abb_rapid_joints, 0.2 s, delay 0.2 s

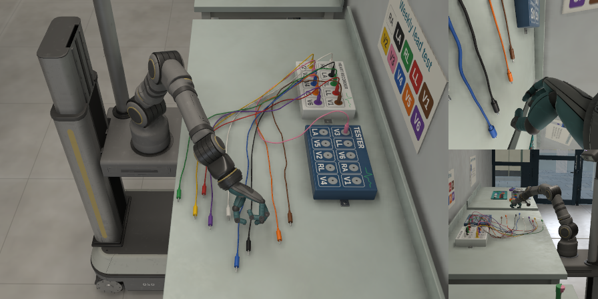R joints 37 24 -29 82 49 32 -102, 384 -492 918, -3 -65 -76, 100 -4 0, 10, tips 14 24 91, 15 55 91, 5 37 62. Torso joints 358. Base. Camera 332 -1189 1917, -1 69 -72, 100 1 -1
MoveAbsJ [37.1,23.6,-29.2,82.4,48.5,32.4,-102.1], vmax, fine, tool0;
g_MoveTo 9.6;
Set_thumb [14.5,23.7,90.7];
Set_index [14.5,55.1,91.2];
Set_middle [5.2,36.6,62.2];
Set_torso [358.0];
Set_base [0.0,0.0,0.0];

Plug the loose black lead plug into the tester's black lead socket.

MoveAbsJ [40.1,25.5,-26.3,83.9,52.7,29.4,-108.1], vmax, fine, tool0;
g_MoveTo 9.4;
Set_thumb [14.4,23.6,90.7];
Set_index [14.3,55.0,91.1];
Set_middle [5.2,36.7,62.4];
Set_base [-0.1,0.0,0.0];
